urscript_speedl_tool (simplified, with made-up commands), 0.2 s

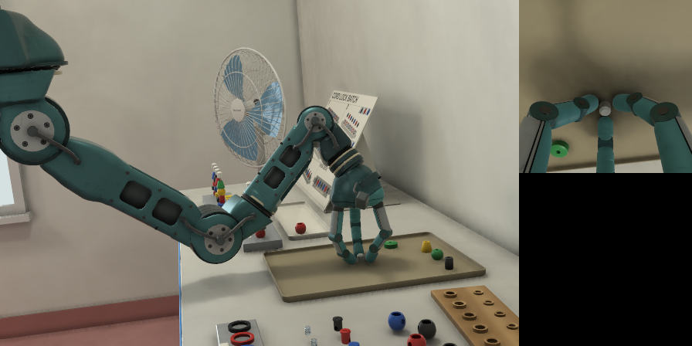R 150 363 1086, 0 100 0, -85 0 53, 21, tips 0 -18 152, 16 9 153, -16 9 152. Base. Camera 1163, -2 18 98, 100 9 0

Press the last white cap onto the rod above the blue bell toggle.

speedl(in_tool([0.000, 0.000, 0.000, 0.00, 0.00, 0.00]), a=5)
rq_move(237)
set_thumb([0.000, 0.013, 0.000])
set_index([-0.012, -0.008, 0.000])
set_middle([0.010, -0.005, 0.000])
set_base([0.000, 0.000, 0.00])
